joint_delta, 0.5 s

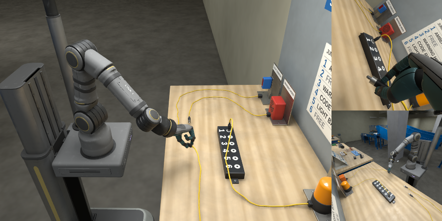R joints 23 -1 -6 133 -101 -38 55, 444 -77 110, 30 -3 -95, 83 51 25, 3, tips 14 29 104, 13 50 105, 6 38 54. Torso joints 523. Base. Camera 416 -850 773, -6 83 -55, 100 4 -4

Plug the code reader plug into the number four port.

R465499528523688526136498t500505499i501494498m500500500 B500500500
